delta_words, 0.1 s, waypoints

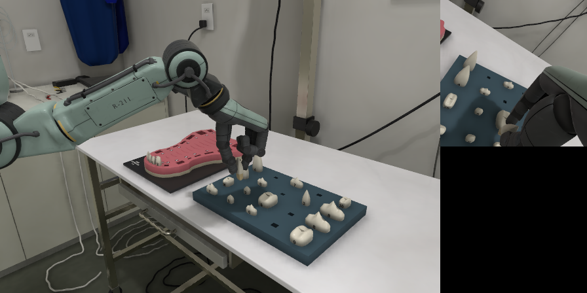R 36 314 666, 0 100 0, 88 0 48, 3, tips 19 38 149, 22 67 150, 8 53 79, -13 49 71. Camera 1209, -1 38 93, 100 3 0

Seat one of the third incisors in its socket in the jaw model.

R left 20 away 21 cw 3 close 3t501506498i501494498m500500499r500500499
